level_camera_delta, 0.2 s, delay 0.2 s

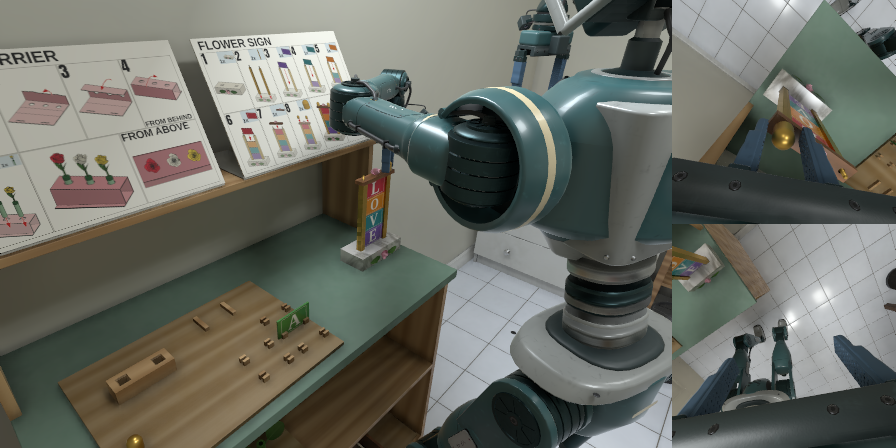R 447 174 980, 0 100 0, 89 0 45, 110. L 140 384 1060, 0 100 0, -31 0 -95, 37. Base. Camera 639, 0 47 88, 100 -1 0

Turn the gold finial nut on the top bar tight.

R500500500 L500500500500449500463
